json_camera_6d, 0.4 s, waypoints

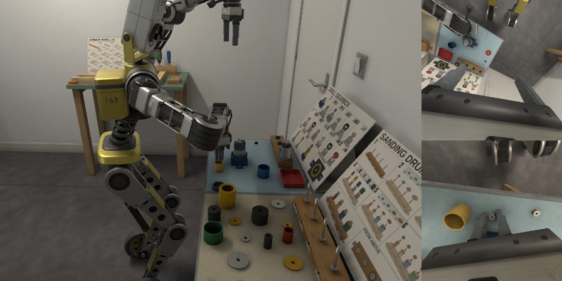R 34 79 1232, 0 90 43, -30 -41 86, 22. L 77 -392 1200, 0 90 43, -23 -42 88, 110. Base. Camera 613, 0 -90 -43
{"right": {"position": [0.034, 0.079, 1.232], "rotation": [-0.953, 0.128, -0.274, -0.303, -0.412, 0.859], "gripper": 0.022}, "left": {"position": [0.077, -0.392, 1.200], "rotation": [-0.973, 0.096, -0.209, -0.230, -0.418, 0.879], "gripper": 0.110}, "base": [0.000, 0.000, 0.000]}

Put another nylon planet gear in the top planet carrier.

{"right": {"position": [0.034, 0.078, 1.232], "rotation": [-0.953, 0.128, -0.274, -0.302, -0.412, 0.860], "gripper": 0.000}, "left": {"position": [0.077, -0.392, 1.200], "rotation": [-0.973, 0.096, -0.209, -0.230, -0.418, 0.879], "gripper": 0.110}, "base": [0.000, 0.000, 0.000]}
